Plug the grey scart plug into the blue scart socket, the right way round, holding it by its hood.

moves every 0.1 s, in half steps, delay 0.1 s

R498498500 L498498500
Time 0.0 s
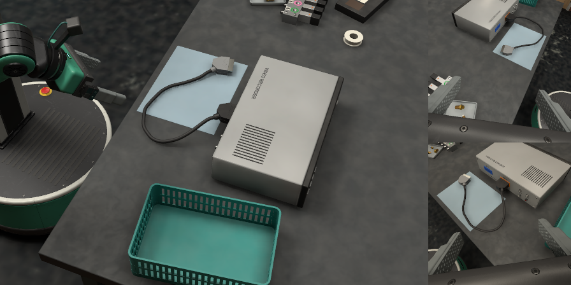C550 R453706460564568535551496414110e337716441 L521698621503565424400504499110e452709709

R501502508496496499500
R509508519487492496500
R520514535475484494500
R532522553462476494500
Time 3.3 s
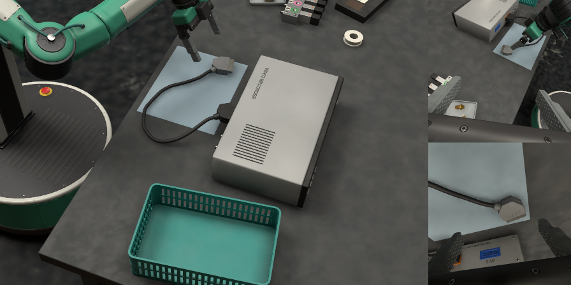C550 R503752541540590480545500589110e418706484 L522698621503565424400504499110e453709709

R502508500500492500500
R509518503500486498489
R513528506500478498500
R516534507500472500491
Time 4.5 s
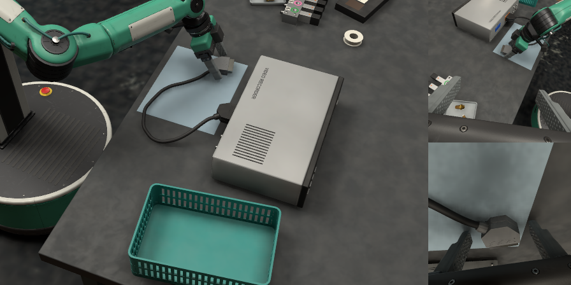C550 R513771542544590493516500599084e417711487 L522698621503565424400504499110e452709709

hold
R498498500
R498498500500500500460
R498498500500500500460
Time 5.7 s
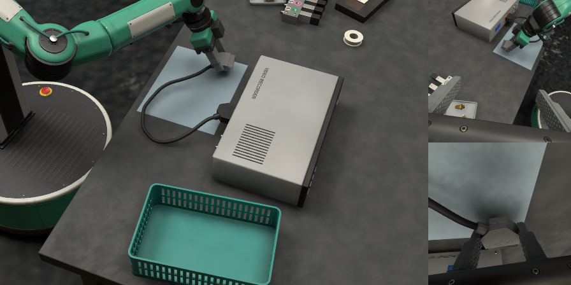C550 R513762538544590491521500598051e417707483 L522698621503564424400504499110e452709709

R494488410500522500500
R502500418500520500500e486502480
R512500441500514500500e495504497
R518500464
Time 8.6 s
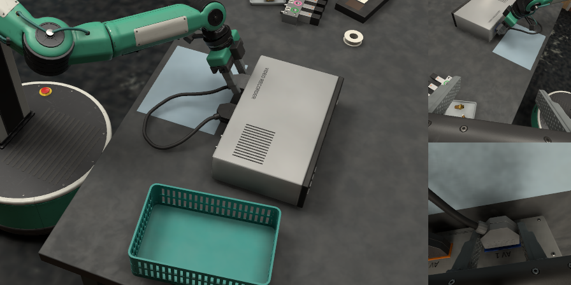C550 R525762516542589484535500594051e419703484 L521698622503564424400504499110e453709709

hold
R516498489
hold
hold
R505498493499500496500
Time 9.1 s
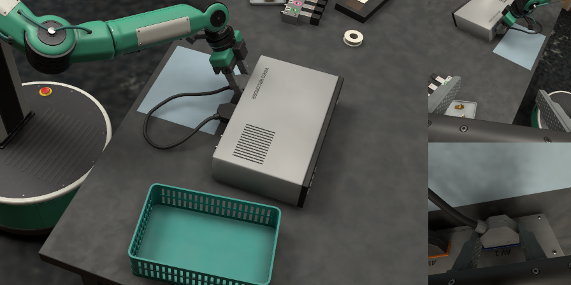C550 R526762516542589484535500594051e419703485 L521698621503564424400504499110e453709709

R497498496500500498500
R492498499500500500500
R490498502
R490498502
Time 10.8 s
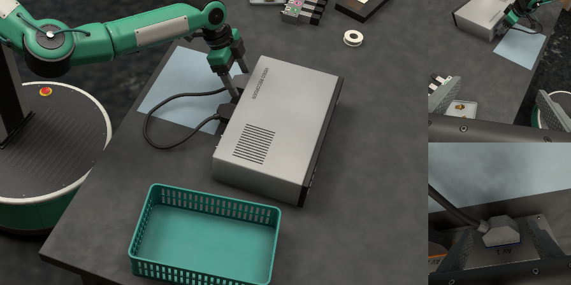C550 R524760517542590485535499594080e418703482 L522698621503565424400504499110e452709709

R466438512e492486479
R460432515e492486479
R462440513
R471454509
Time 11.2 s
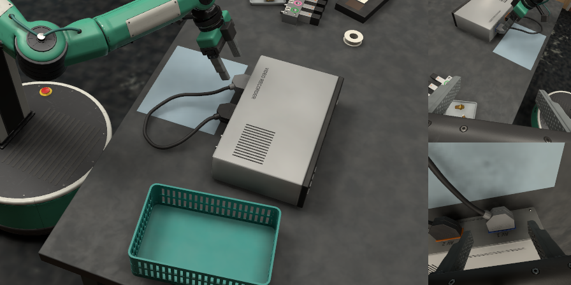C550 R516745520542590485535499594080e415698475 L521698621503565424400504499110e452709709

R483472505
R492488501
hold
hold
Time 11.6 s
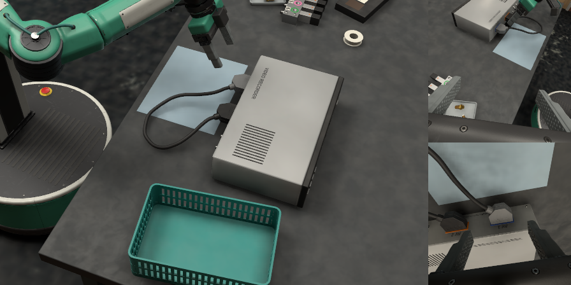C550 R513740521542590485535499594080e415697474 L522698621503565424400504499110e452709709

hold
hold
hold
hold
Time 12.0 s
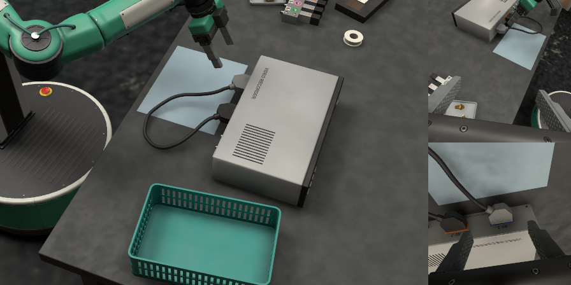C550 R513740521541590485535499594080e415697474 L521698621503565424400504499110e452709709

hold
hold
hold
hold
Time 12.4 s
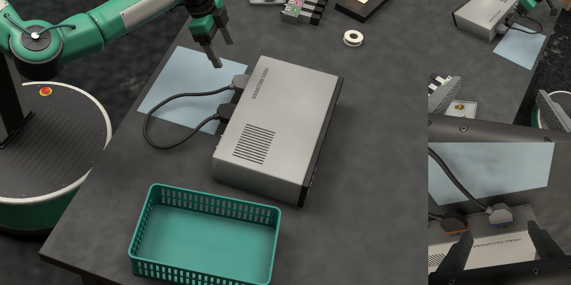C550 R513740521541590485535499594080e415697474 L521698621503565424400504499110e452709709

done
